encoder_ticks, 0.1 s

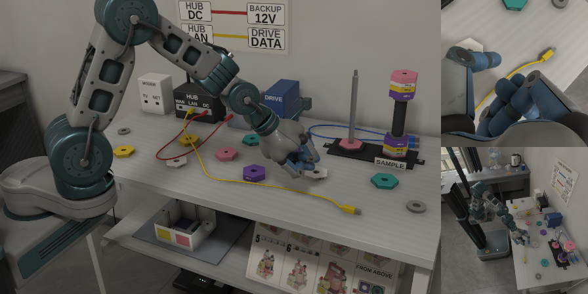R joints 90 -56 22 119 10 3 139, 436 -492 880, 38 -48 -79, -92 -14 -36, 2, tips 0 -39 158, -23 0 88, 0 -18 116, 9 0 138. Torso joints 545. Base. Camera -444 -808 1442, 75 48 -47, 50 -86 -7
3068,1416,2302,3397,2166,2078,3632,2,0,-39,158,-23,0,88,0,-18,116,9,0,138,545,0,0,2048

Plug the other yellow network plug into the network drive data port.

3091,1500,2367,3323,2092,2089,3644,0,0,-40,158,-24,0,97,0,-24,102,20,0,127,545,0,0,2048
